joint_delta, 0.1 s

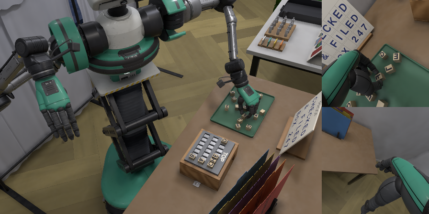R joints 23 71 24 139 80 -106 41, 352 -301 366, 0 0 -100, 100 0 0, 96, tips 15 -12 123, 21 106 124, 4 106 125, -13 107 122, -28 104 102. L joints 96 102 -127 126 27 -38 67, 366 394 30, 1 1 -100, -99 -17 -1, 8, tips 15 -30 124, 15 -62 125, 6 -44 75, -10 -41 66, -21 -40 60. Torso joints 270. Base. Camera 983 -316 954, -64 31 -70, 48 88 -5

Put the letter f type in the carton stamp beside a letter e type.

R502502499499502500501500t500500500i500500500m500500500r500500500 L459491532497488506521495t500496500i501504500m500500500r500500500l500500500
